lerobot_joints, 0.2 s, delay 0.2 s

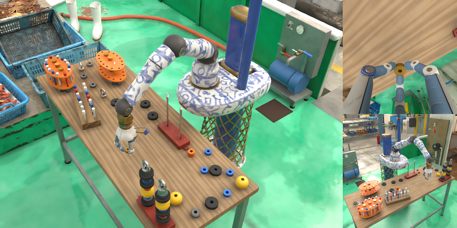R joints -22 52 -14 81 15 48 -20, 597 121 102, 1 0 -100, 92 38 1, 22, tips 0 -18 146, 17 9 146, -17 10 146. Torso joints 578. Base. Camera 1092 1147 1326, -43 -61 -67, -82 58 1
{"j1.pos": -21.8, "j2.pos": 51.7, "j3.pos": -14.4, "j4.pos": 81.3, "j5.pos": 15.1, "j6.pos": 48.4, "j7.pos": -19.7, "grip.pos": 16, "thumb_x.pos": 0.0, "thumb_y.pos": -18.3, "thumb_z.pos": 145.9, "index_x.pos": 17.0, "index_y.pos": 9.2, "index_z.pos": 145.6, "middle_x.pos": -16.8, "middle_y.pos": 10.0, "middle_z.pos": 145.9, "t1.pos": 578.3, "forward.pos": 0.0, "left.pos": 0.0, "turn_left.pos": 0.0}

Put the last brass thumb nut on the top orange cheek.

{"j1.pos": -22.0, "j2.pos": 50.1, "j3.pos": -14.7, "j4.pos": 80.9, "j5.pos": 14.6, "j6.pos": 50.6, "j7.pos": -19.3, "grip.pos": 5, "thumb_x.pos": 0.0, "thumb_y.pos": -9.3, "thumb_z.pos": 142.0, "index_x.pos": 4.0, "index_y.pos": 2.0, "index_z.pos": 138.7, "middle_x.pos": -3.8, "middle_y.pos": 2.9, "middle_z.pos": 139.8, "t1.pos": 578.2, "forward.pos": 0.0, "left.pos": 0.0, "turn_left.pos": 0.0}
